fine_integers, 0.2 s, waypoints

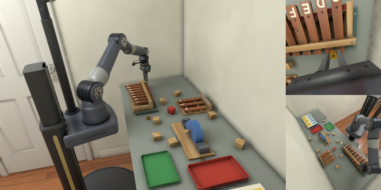R 536 384 102, 0 0 -100, 6 100 0, 26. Base. Camera -16 -1040 737, 30 84 -45, 92 -38 -9
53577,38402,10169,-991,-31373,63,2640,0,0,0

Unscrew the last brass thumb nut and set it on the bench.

54312,33391,10238,-3567,-31179,70,2035,-11,14,-2
